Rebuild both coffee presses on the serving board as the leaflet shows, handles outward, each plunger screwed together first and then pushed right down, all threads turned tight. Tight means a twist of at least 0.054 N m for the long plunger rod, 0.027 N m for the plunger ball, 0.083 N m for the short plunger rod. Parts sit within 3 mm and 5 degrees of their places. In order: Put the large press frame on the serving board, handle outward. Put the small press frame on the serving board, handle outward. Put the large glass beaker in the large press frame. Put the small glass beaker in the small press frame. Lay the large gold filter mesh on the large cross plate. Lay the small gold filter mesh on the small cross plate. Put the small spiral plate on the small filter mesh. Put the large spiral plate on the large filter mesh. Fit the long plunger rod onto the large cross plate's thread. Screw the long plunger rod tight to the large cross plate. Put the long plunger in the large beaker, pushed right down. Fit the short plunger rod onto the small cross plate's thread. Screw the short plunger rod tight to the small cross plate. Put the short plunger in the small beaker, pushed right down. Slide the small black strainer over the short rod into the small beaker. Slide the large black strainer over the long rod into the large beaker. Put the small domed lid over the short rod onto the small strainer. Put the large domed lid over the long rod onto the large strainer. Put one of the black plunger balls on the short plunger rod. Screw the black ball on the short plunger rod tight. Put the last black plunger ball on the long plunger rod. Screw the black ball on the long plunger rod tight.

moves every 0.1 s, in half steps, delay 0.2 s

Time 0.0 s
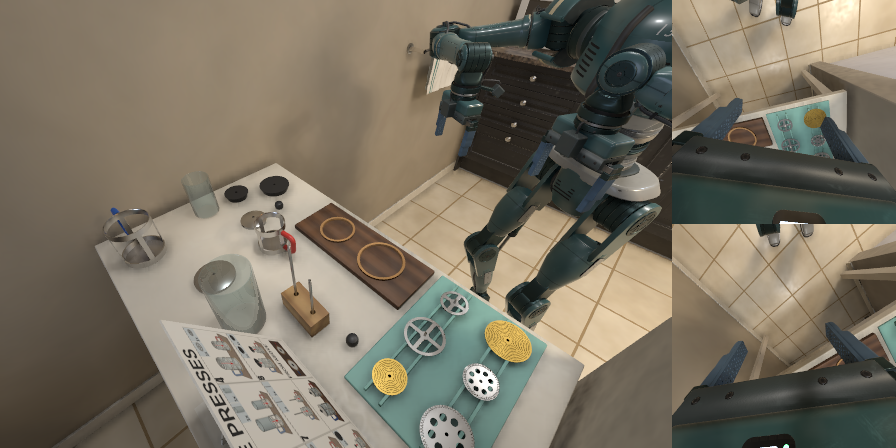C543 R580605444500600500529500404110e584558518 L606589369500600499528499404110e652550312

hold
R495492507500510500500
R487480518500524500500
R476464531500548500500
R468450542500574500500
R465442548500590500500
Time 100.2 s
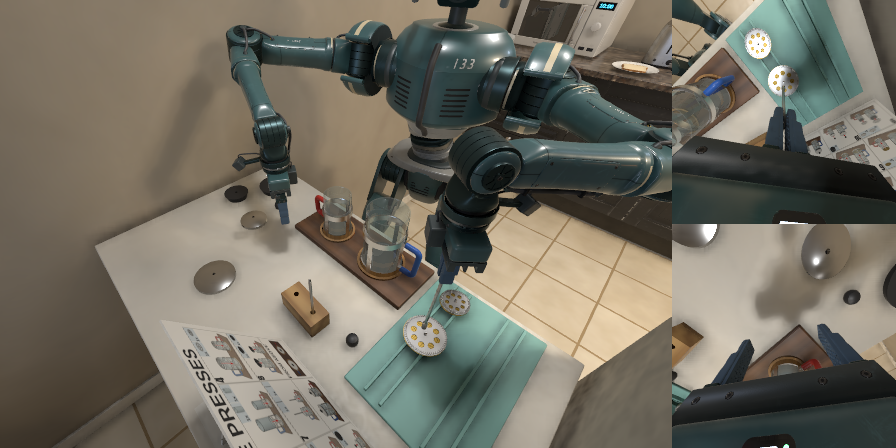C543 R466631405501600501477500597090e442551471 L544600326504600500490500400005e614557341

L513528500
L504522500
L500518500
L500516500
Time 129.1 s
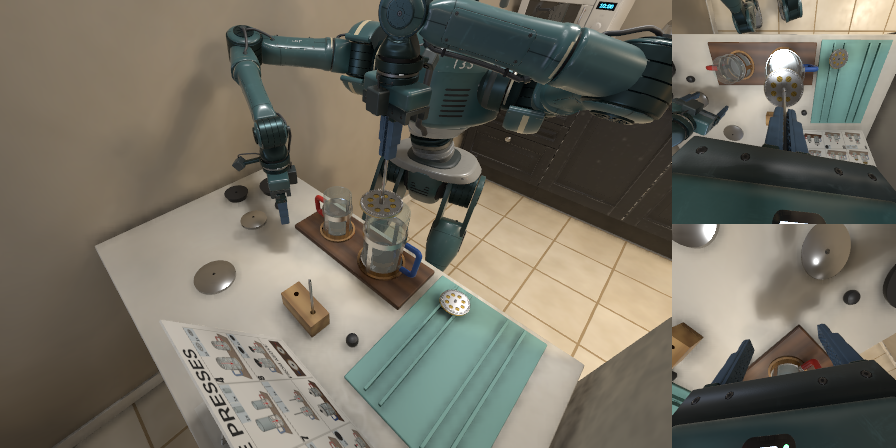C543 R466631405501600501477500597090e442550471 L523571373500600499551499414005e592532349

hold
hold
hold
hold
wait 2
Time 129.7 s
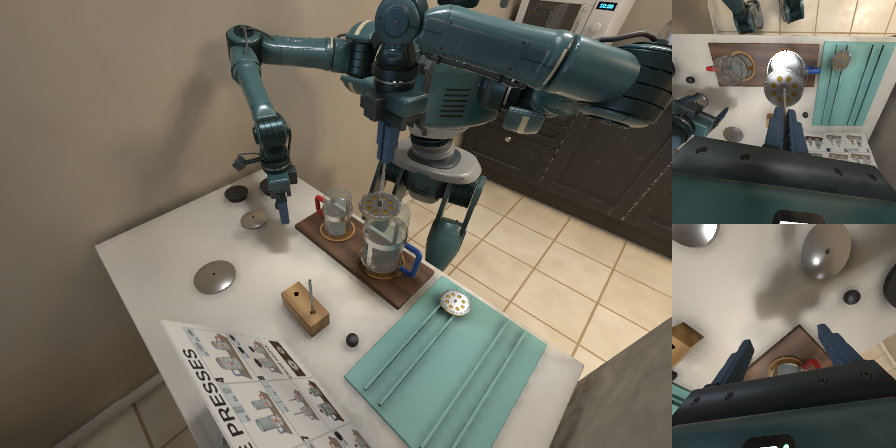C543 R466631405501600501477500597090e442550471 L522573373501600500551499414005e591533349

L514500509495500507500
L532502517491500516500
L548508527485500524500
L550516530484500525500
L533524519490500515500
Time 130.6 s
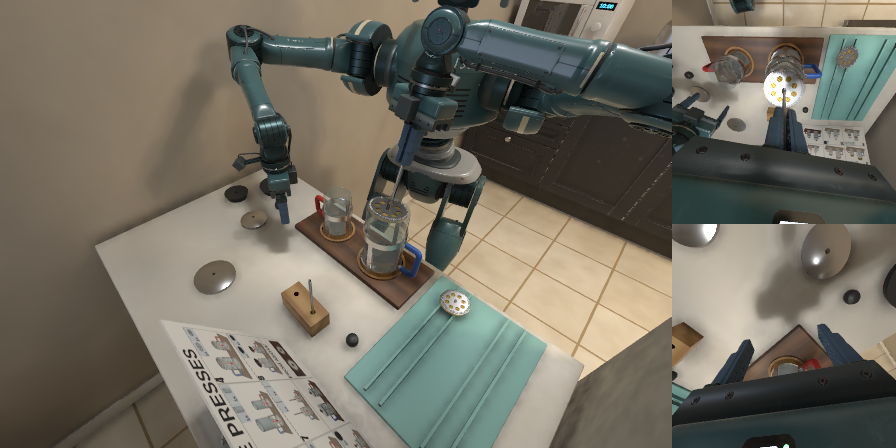C543 R466631405501600501477500597090e442550471 L532579378484598488552498414005e605535346

L485544490511500483500e471520497
L479550486513500477500e462518500
L480554488512500480500
L488564495508500489500
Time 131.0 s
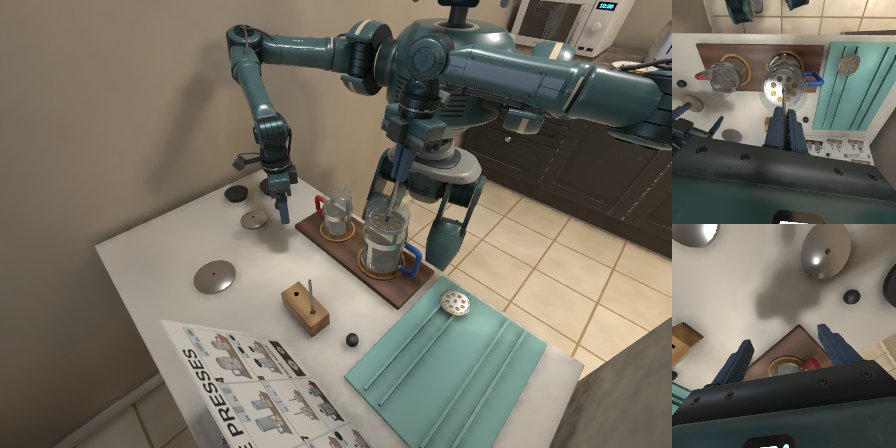C543 R466630405501600501477500597090e442550471 L530588377492600494551499414005e602539345

L496572497
L500576500
L501576502500500500500
L501574502
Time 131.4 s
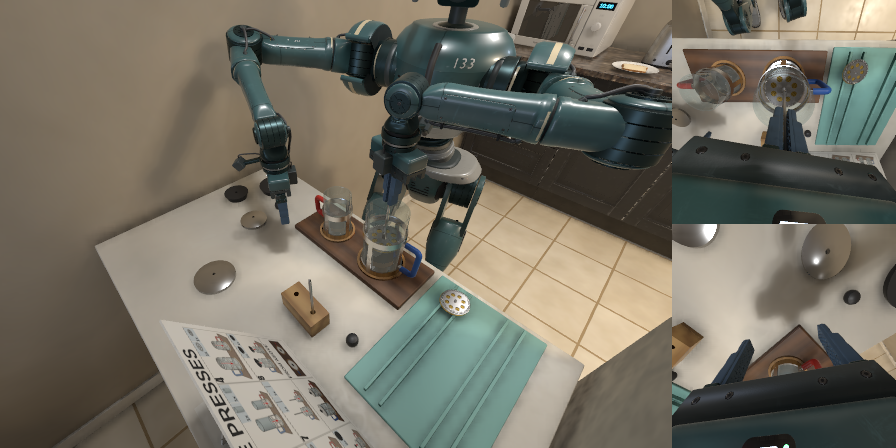C543 R466631405501600501477500597090e442550471 L528603376499600498551499414005e596546344

L501568502
L501550502
L500532500
L500514500
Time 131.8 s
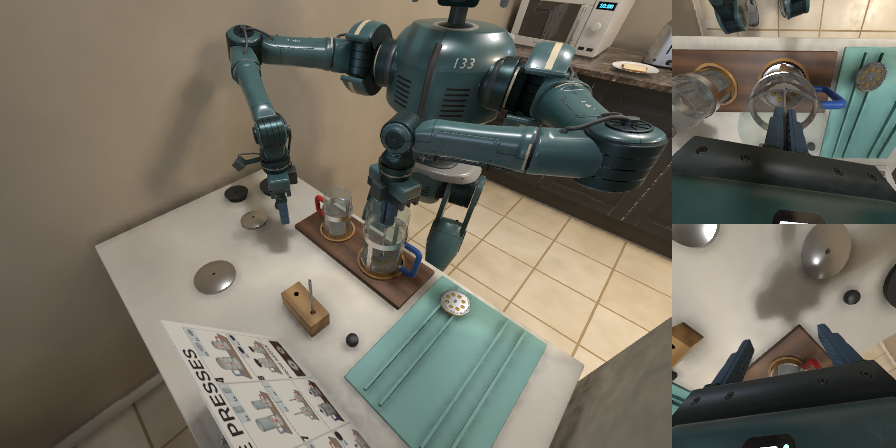C543 R466631405501600501477500597090e442550471 L528618376500600498551499414005e595554344

hold
hold
L503504501
L503500501500500500517
hold
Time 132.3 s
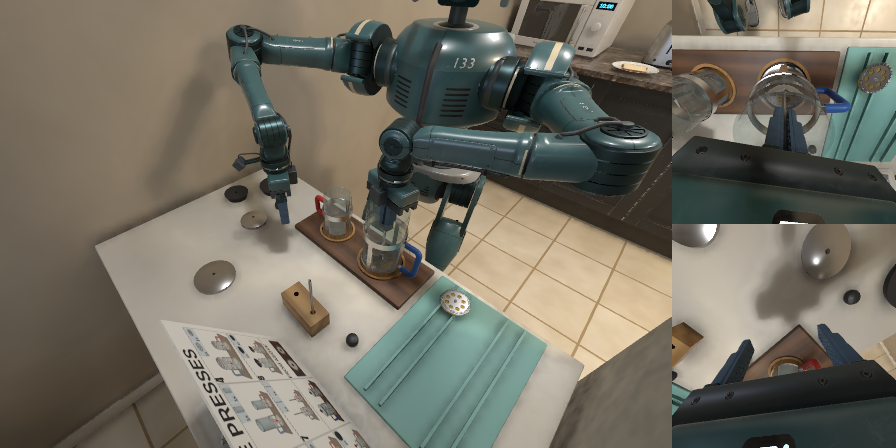C543 R466631405501600500477500597090e442550471 L528620376500600498551499414005e595556344

L500500500
hold
L500498500
L500484500
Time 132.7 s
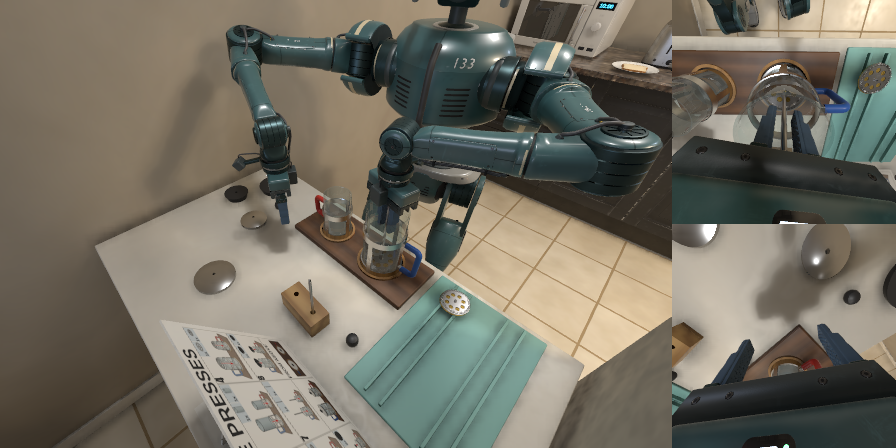C543 R466631405501600501477500597090e442550471 L528620376500600498551499414022e595556343

L500464500
L500436500
L500410500e503450505
L499402498e502444508
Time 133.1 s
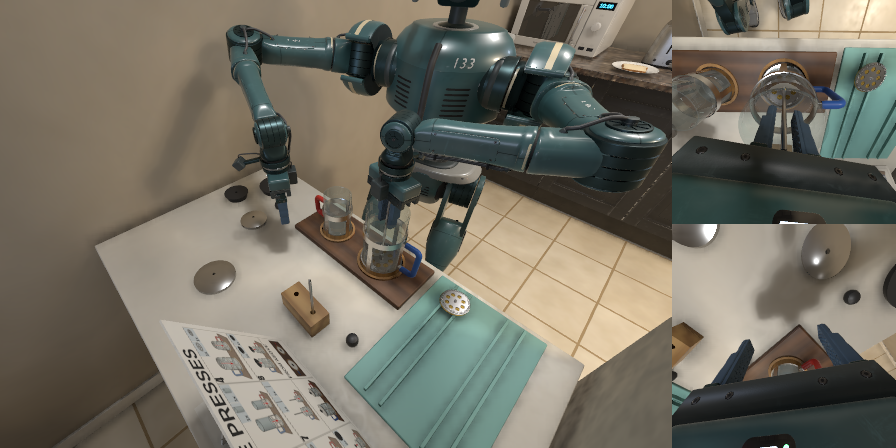C543 R466631405501600501477500597090e442550471 L528615376500600498551499414022e595554344

L495408496500496500506e500452509
L475432475500476500500e490466510
L451460451500452500500e474478511
L428490429500428500500
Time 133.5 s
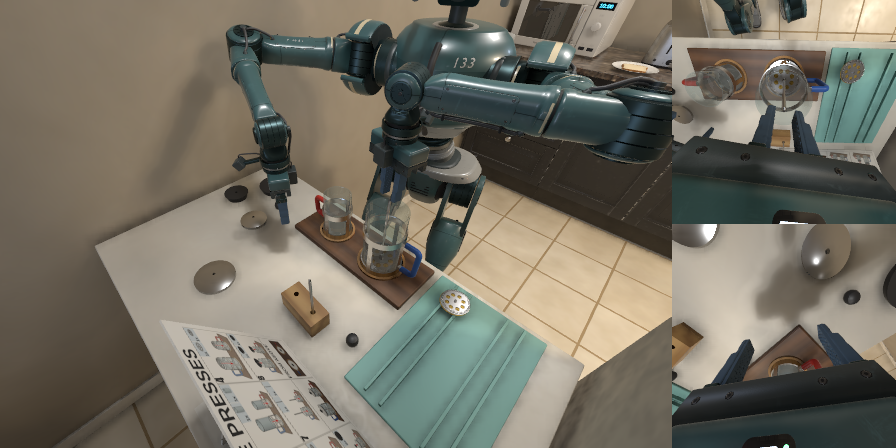C543 R466631405501600501477500597090e442550471 L527595375499600498554499416028e596544345

L416508415500410500500
L413522413500400500500
L416530415501398502500
L421536420499402503500
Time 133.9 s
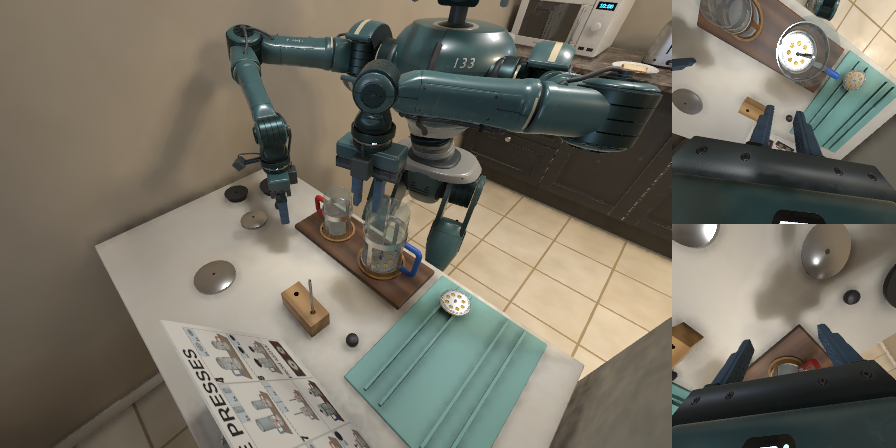C543 R466630405501600501477500597090e442550471 L512593360500600499591499458028e587542348

L423542423498408501500
L432546432498422501500
L444548446498438501500
L456544455498450501500
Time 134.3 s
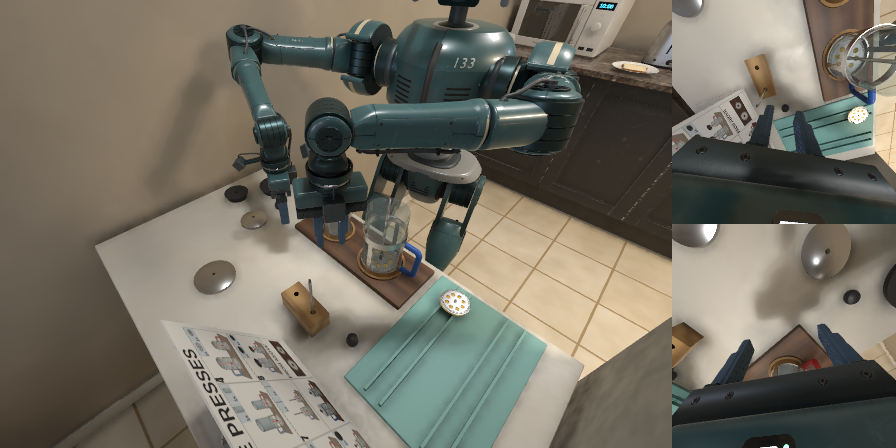C543 R466630405501600501477500597090e442550471 L495600343501600500597499526028e571547355

L473534471498468501500
L489522488498484501500
L498512496
hold
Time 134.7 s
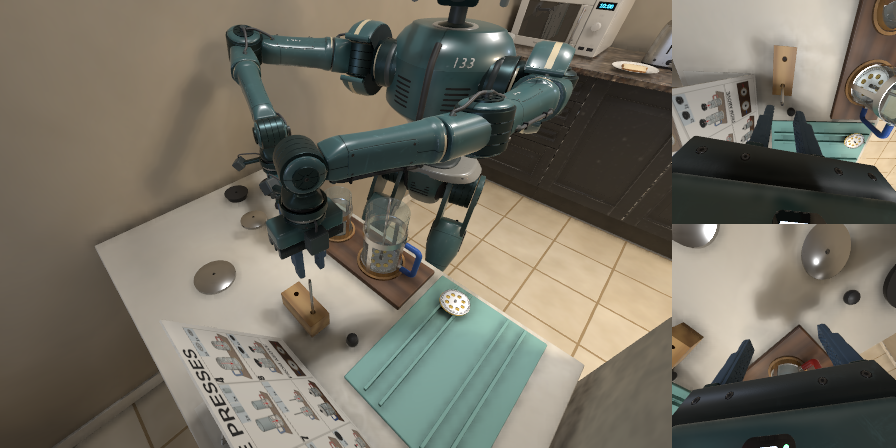C543 R466631405501600501477500597090e442550471 L488608336501600500584500554028e557554365

hold
hold
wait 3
L496516500
L496536500
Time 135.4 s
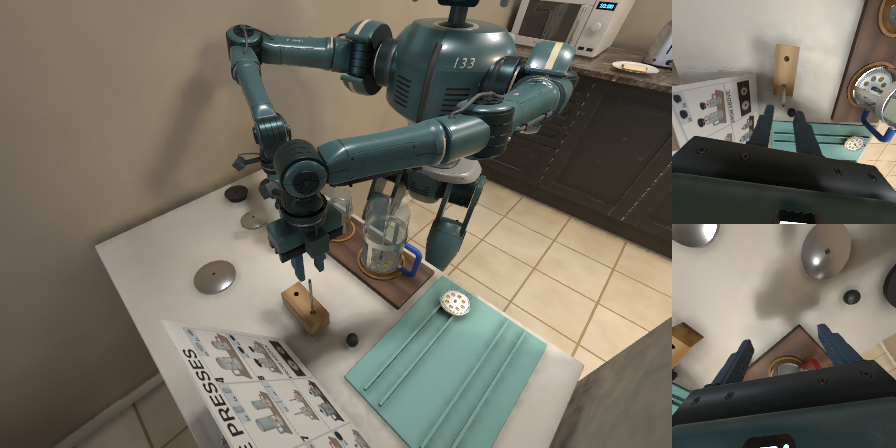C543 R466631405501600501477500597090e442550471 L488609336500600499584500555028e557555365

L496554502
L500558500
L500546500
L500528500
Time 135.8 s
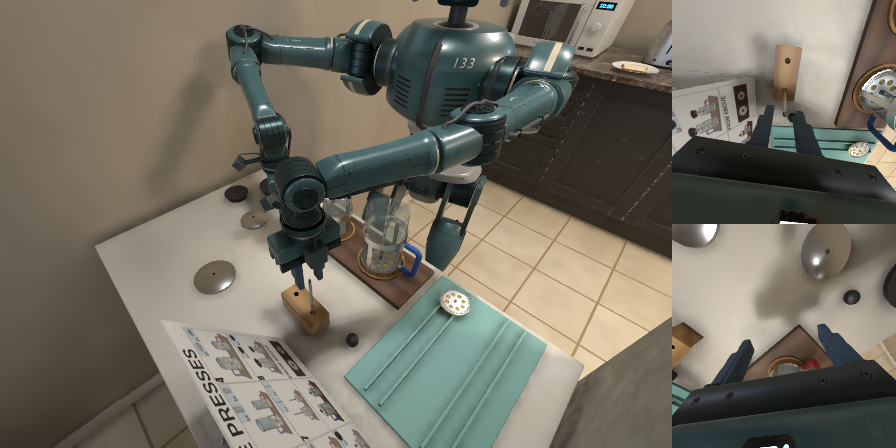C543 R466631405501600501477500597090e442550471 L487617336500600499584500555028e556558366

L500512500
L500504500
hold
L500500500500500500472
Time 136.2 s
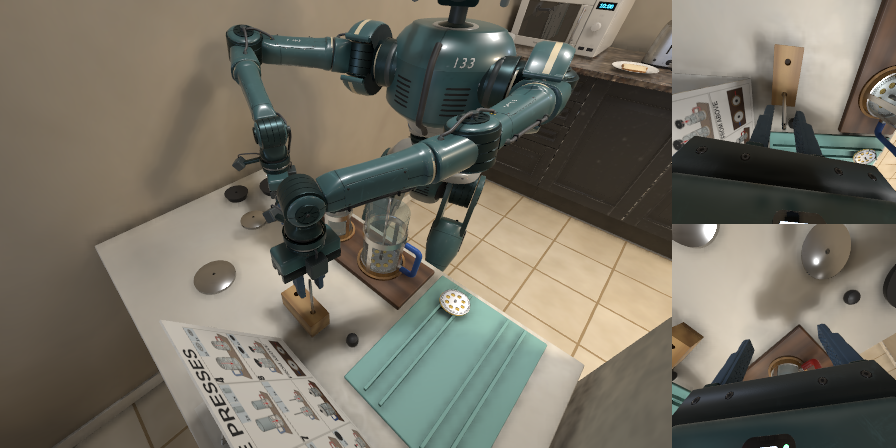C543 R466631405501600501477500597090e442550471 L487622336500600499584500555028e555562367

hold
hold
hold
hold
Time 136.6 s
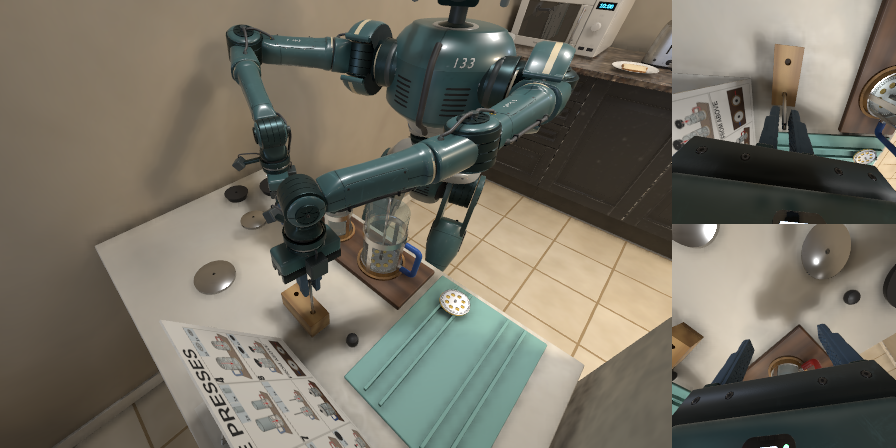C543 R466631405501600501477500597090e442550471 L487622336500600499584500555010e555562367

hold
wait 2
L500480500
L500458500
L500432500500496500500
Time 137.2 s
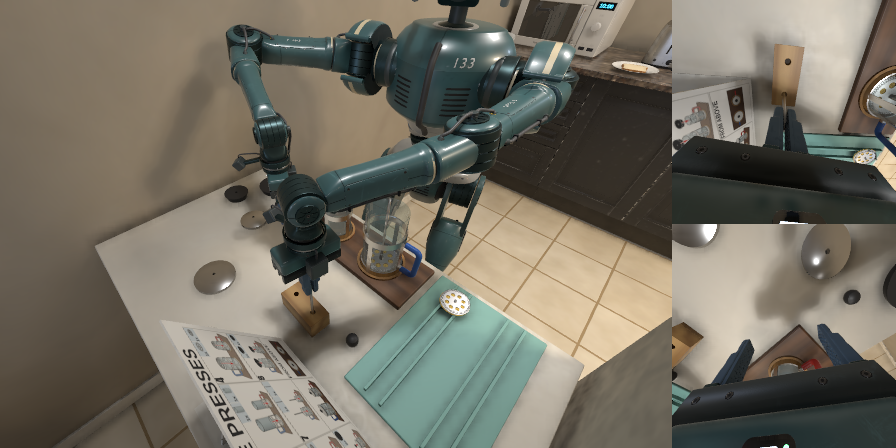C543 R466631405501600501477500597090e442550471 L487622336500600499584500555005e555562367

L505422502500488500500
L526436502500466500500
L548460504500444500500
L563476507501426502500
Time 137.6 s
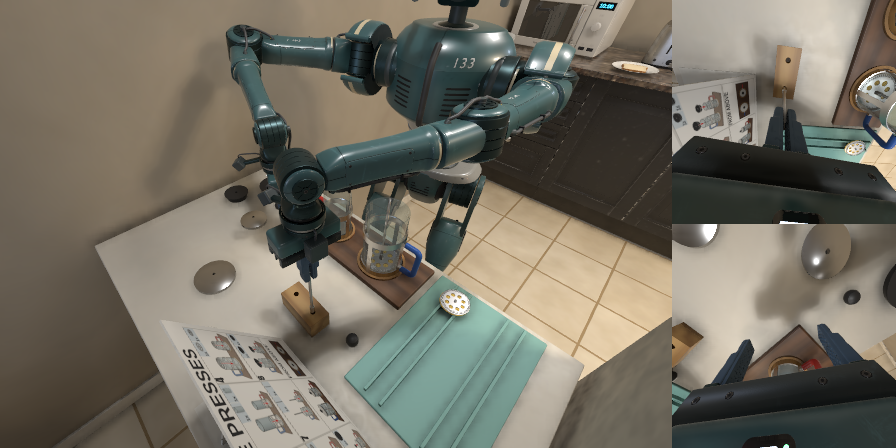C543 R466631405501600501477500597090e442550471 L488610336500600499581500558005e557555366

L569484511503412501500e581468448
L571490510502406499500
L570494508502404499500
L566496508500404500500
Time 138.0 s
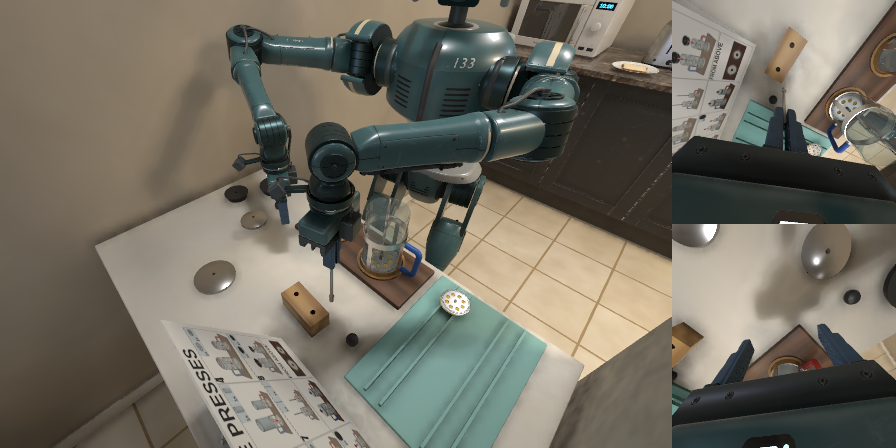C543 R466631405501600501477500597090e442550471 L499603337500600499543501590005e573548353

L566498508502404499500
L564498509502402499500
L561500508502402499500
L559500509500404500500e557478492
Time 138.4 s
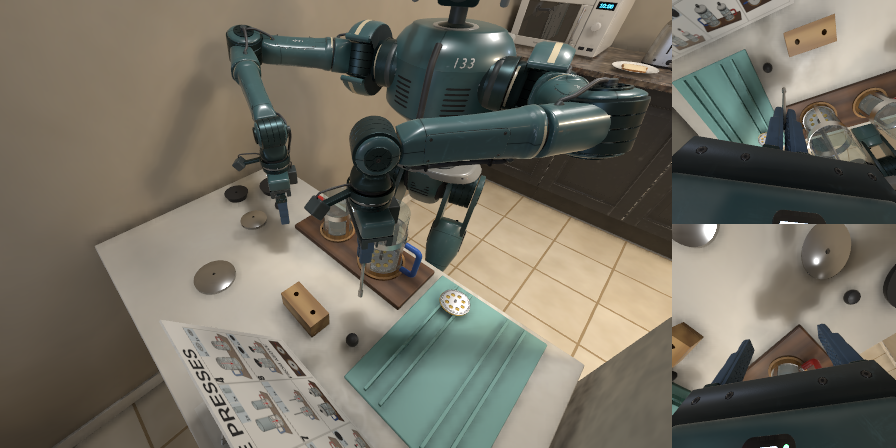C543 R466631405501600501477500597090e442550471 L514602339500600499474501597005e588544347

L561502508500404500500
L560502507500404500500
L560502507502404499500
L559504509502404499500
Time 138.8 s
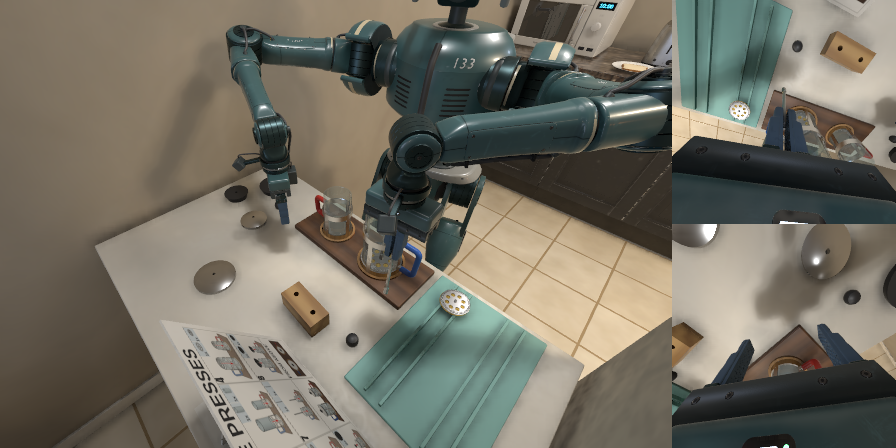C543 R466631405501600501477500597090e442550471 L527602341500600499417501556005e601540345

L562506510502404499500
L564506509500404500500e557486506
L566508508500402500500e559486509
L568510509502402499500
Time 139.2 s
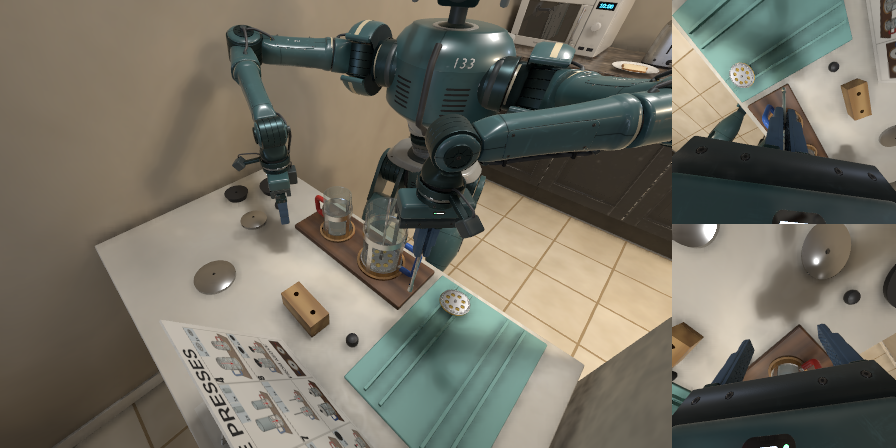C543 R466631405501600501477500597090e442550471 L540603342500600500401500490005e614538344

L571514510502404499500
L568520509501410497500
L564526509501420497500
L547526507500442500500
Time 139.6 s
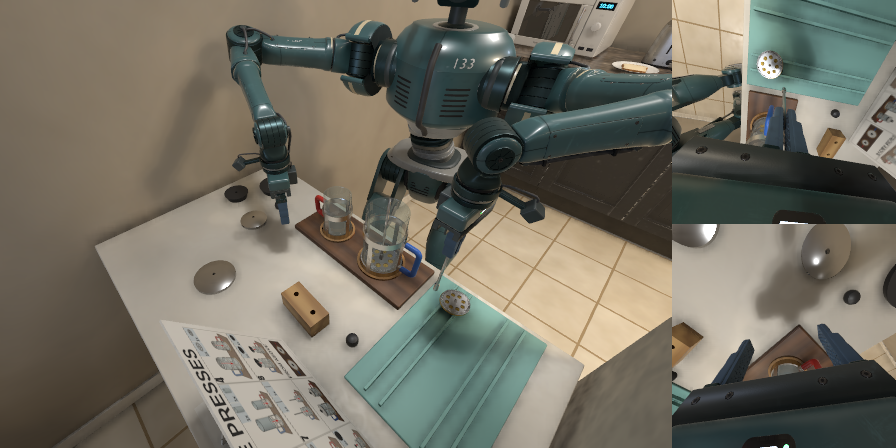C543 R466631405501600501477500597090e442550471 L554606344500600500432500427005e628537346

L522518502500466500500
L504508500500486500500
L500504500
hold
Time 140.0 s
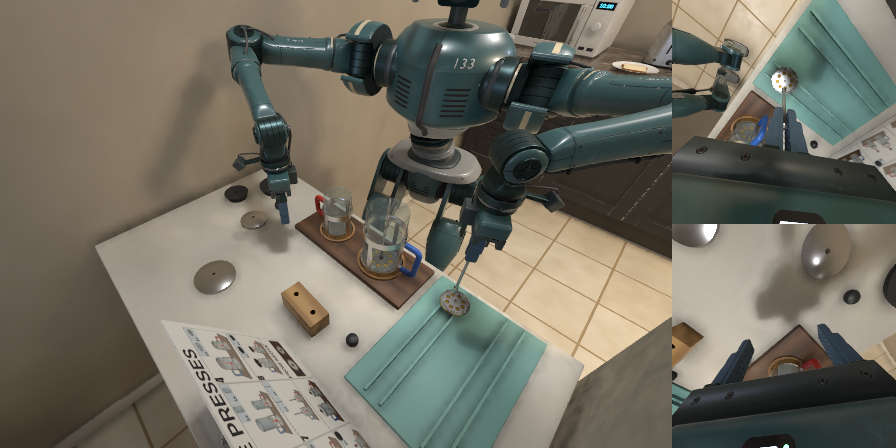C543 R466630405501600501477500597090e442550471 L564611345500600500469500405005e637539348

hold
hold
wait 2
L510514497
L516530496e507508501
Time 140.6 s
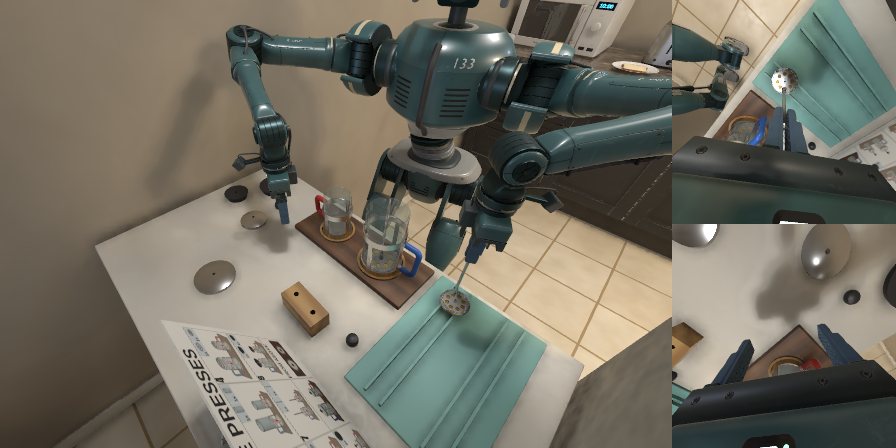C543 R466631405501600501477500597090e442550471 L564611345500600500471500404005e637539348

L512532498
L504522498
L500518500
L499516498
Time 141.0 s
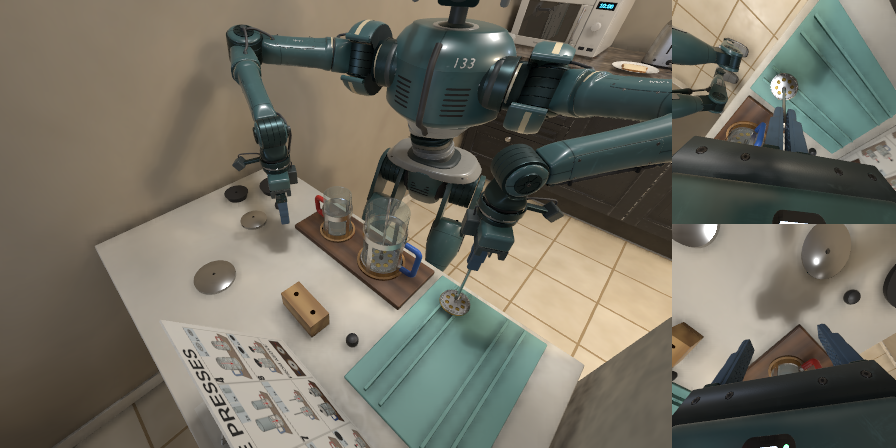C543 R466630405501600501477500597090e442550471 L567617345500600500471500404005e638541348

L500510500
hold
hold
L500508500500548500500
L500508500500598500500
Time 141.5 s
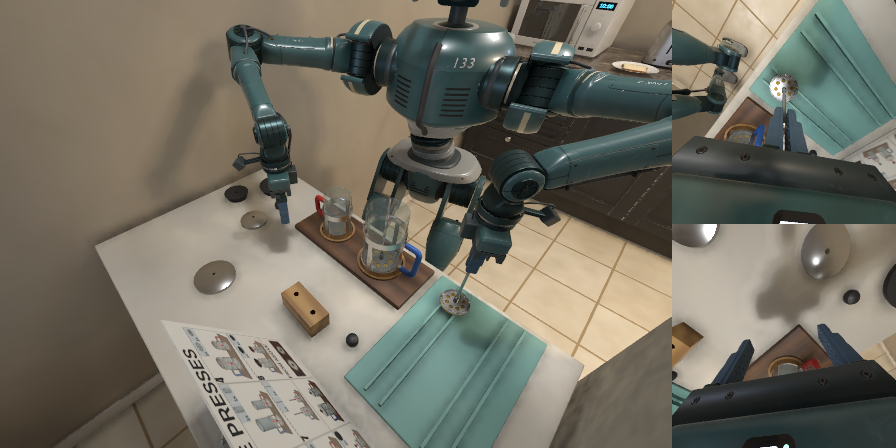C543 R466630405501600500477500597090e442550471 L566618345500600500470500404005e638542348

L502508499500620500500e497504499
L502508499500622500500
L500508500500624500500
L502508499500624500500
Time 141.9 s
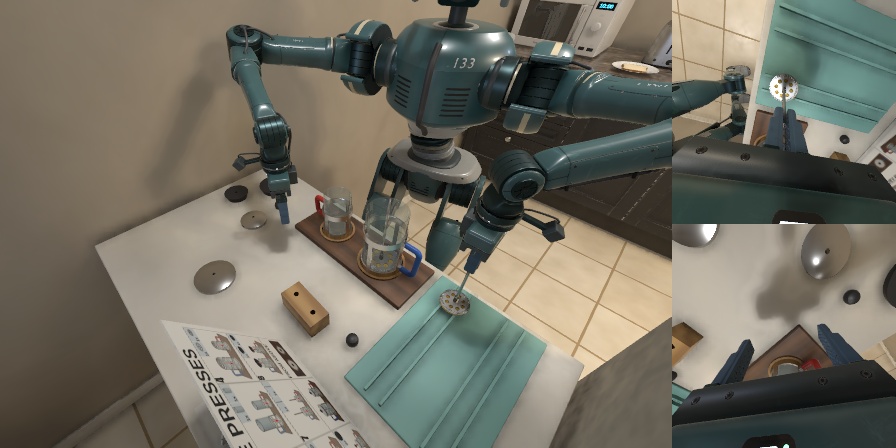C543 R466631405501600500477500597090e442550471 L566618345500600500424500435005e638542348

L502508499500622500500e502504499
L502508499500622500500e497502499
L500508500500624500500e495502498
L499508498500624500500
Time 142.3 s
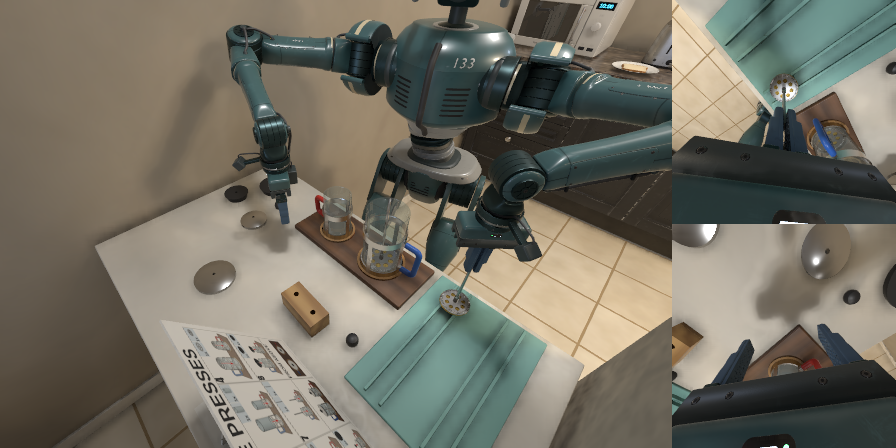C543 R466630405501600500477500597090e442550471 L566618345500600500402500518005e638544347

L502508499500622500500
L502508499500622500500
L500508500500622500500e499506498
L500508500500624500500e497502499
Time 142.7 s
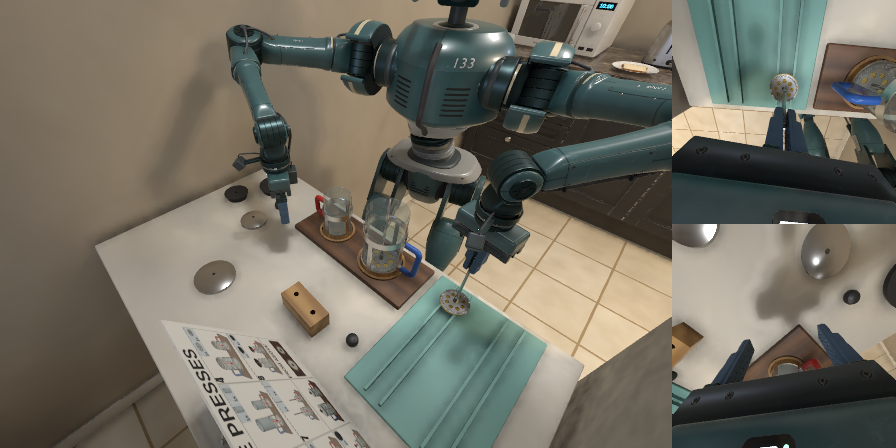C543 R466630405501600500477500597090e442550471 L566618345501600500452501588005e638544347

L500508500500624500500e497504499
L502508499502622499500e502506499
L502508499503622501500e504506500
L502508499500622500500e504506500
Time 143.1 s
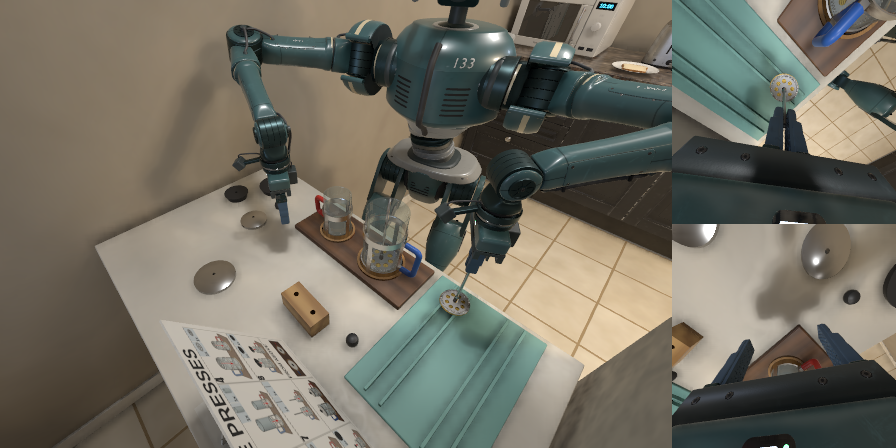C543 R466631405501600500477500597090e442550471 L566618345501600499538500592005e638545347

L500508500500624500500e502506499
L500508500502624499500e499506498
L500508500502624499500e499508498
L500508500500622500500e504506500
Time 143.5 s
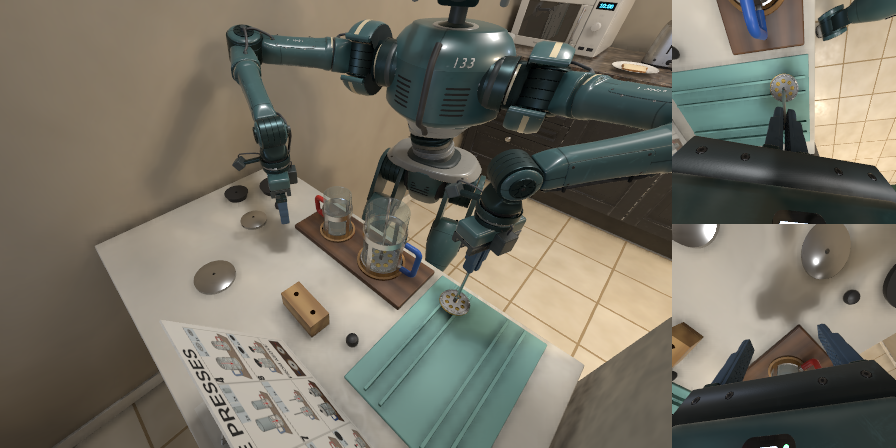C543 R466630405501600500477500597090e442550471 L566618345501600499596500529005e639546347

L502508499500622500500e500506500
L502508499502624499500e502506499
L500508500502624499500e499506498
L500508500500606500511e497502499
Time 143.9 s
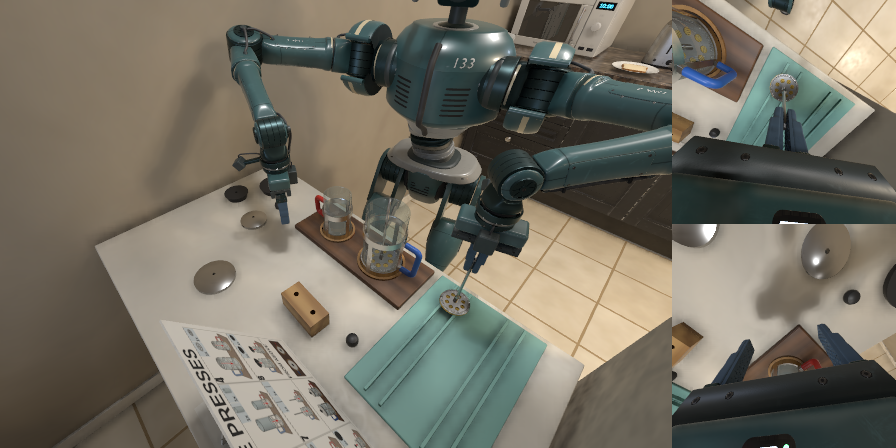C543 R466631405501600501477500597090e442550471 L566618345500600499583499444005e639547347

L500504500500524500500
L499500498502434499500
L499498498502388499500
L500504500500378500500e496494500
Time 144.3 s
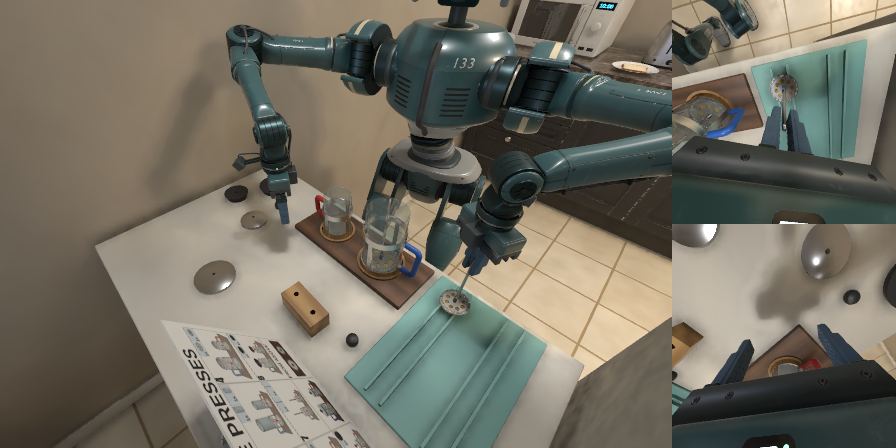C543 R466631405501600501477500597090e442550471 L566619345500600499536499407015e639547347

L501510502499376498500
L500512500500378500500
L502516499500378500500
L502516499500376500500e497502499
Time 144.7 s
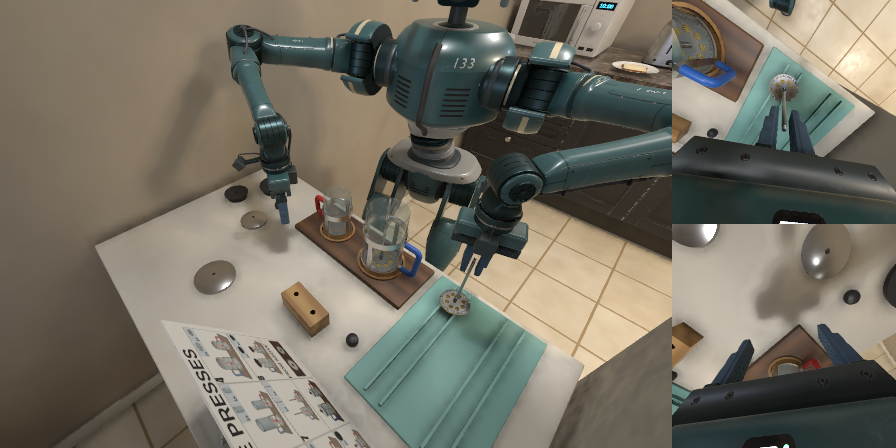C543 R466630405501600501477500597090e442550471 L566620345501600500594499465016e638546347

L500516500500376500500e495498498
L498514501500378500500e495500498
L501516502500378500500e495504498
L500516500500378500500e495504498
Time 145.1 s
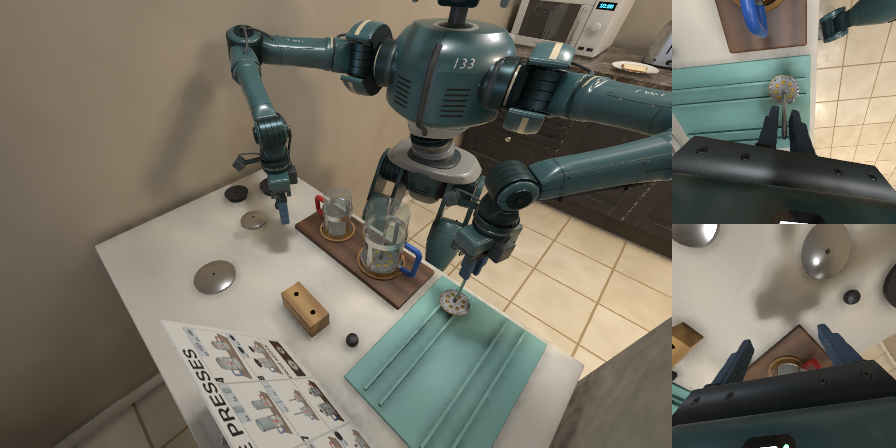C543 R466630405501600501477500597090e442550471 L566623344501600500585500552016e638547347

L500514500500378500500
L500514500500378500500
L500516500500376500500
L500516500499378498500e496502497
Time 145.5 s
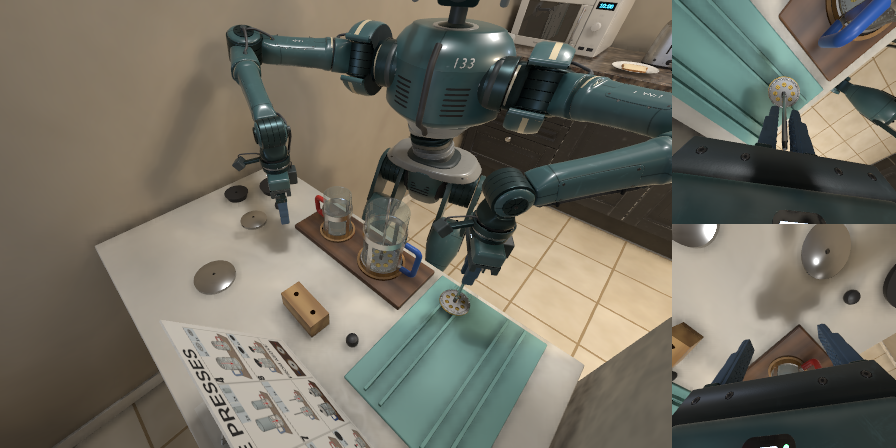C543 R466631405501600501477500597090e442550471 L566626345501600500513500599016e637548346

L500514500499376498500e492498498
L500512500500376500500e497500499
L500510500500378500500e497502499
L500504500500378500494
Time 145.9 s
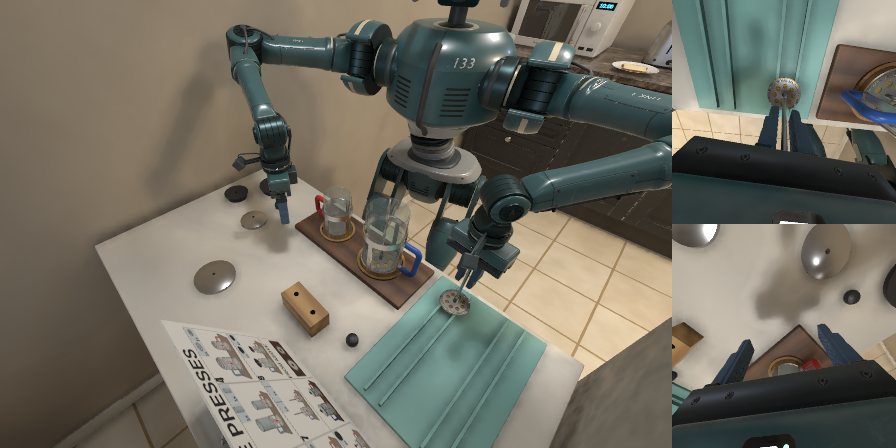C543 R466630405501600501477500597090e442550471 L567630345501600500430501572016e636549346

L500504500499378498500
L500504500499386498500
L500504500500428500500
L500502500500472500500
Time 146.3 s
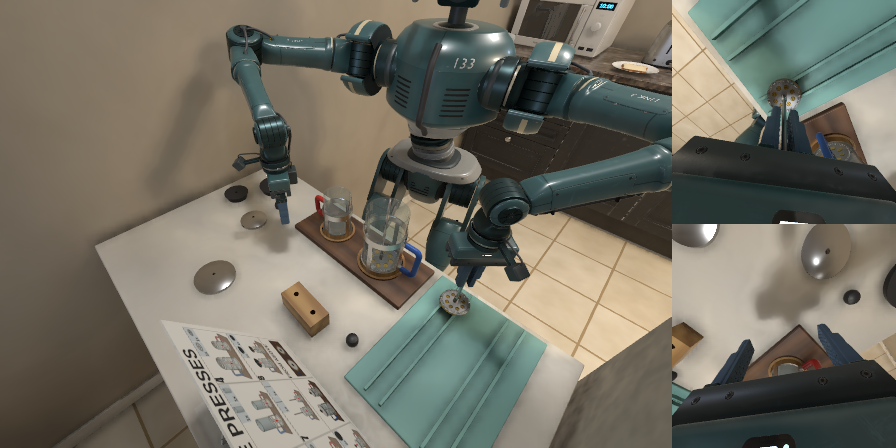C543 R466630405501600501477500597090e442550471 L567631345501600500400501490009e636550346

hold
hold
hold
hold
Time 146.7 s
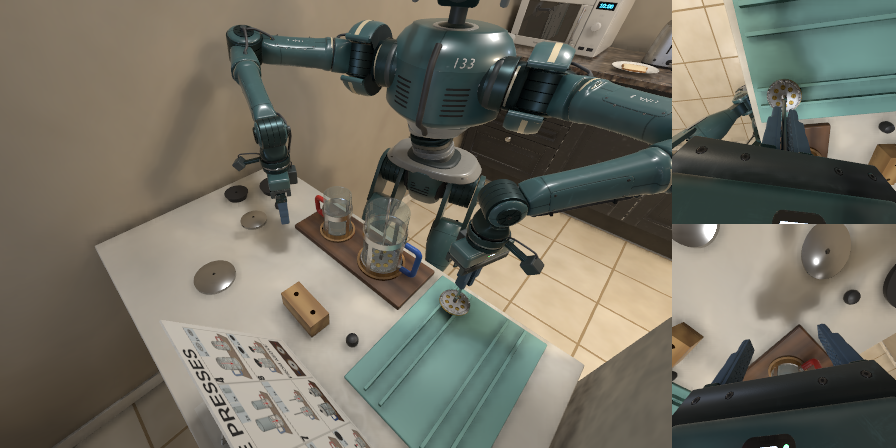C543 R466631405501600501477500597090e442550471 L567632345501600500409501459009e636551345

L500502500500550500491e500494500
L500506500500600500500
L500508500500620500500
L500508500500622500500e497500499
L500510500502624499500e499500498
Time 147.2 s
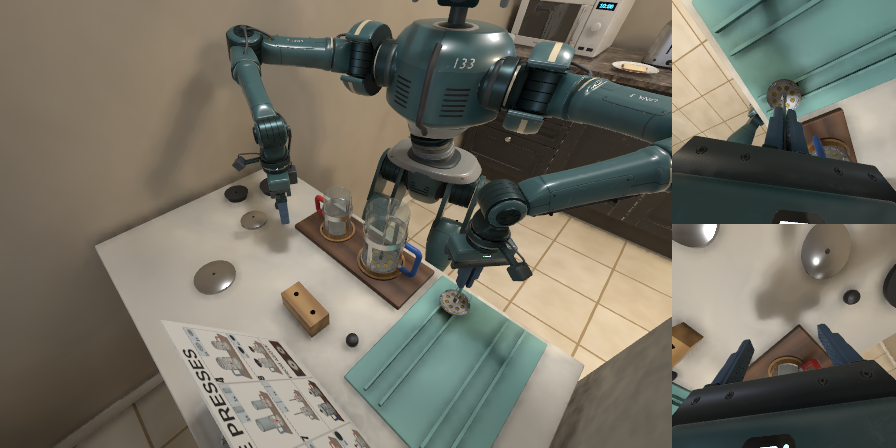C543 R466630405501600500477500597090e442550471 L566632345501600499400501504006e636550345

L500510500502624499500e495500498
L503510501500622500500e500502500
L503510501500624500500e500502500
L502510499502622499500e497502499
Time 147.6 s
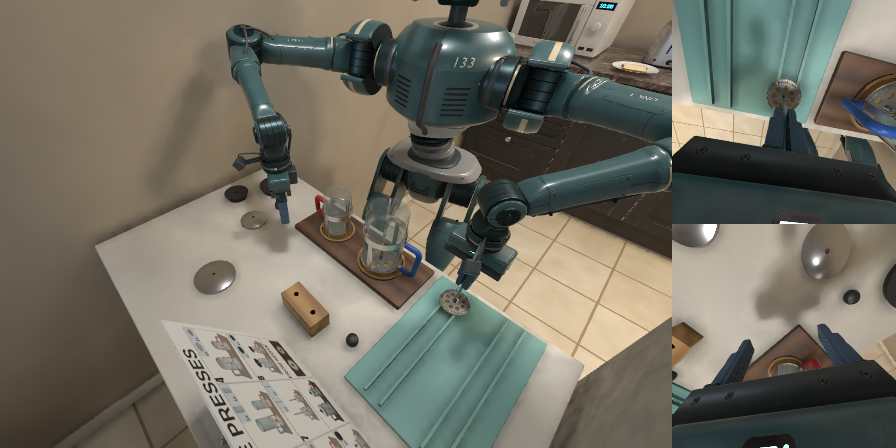C543 R466630405501600500477500597090e442550471 L566632345501600499441501580005e636550345

L502510499502622499500e495502498
L502510499500622500500e497506499
L502510499500624500500e497504499
L502510499500624500500e500500500
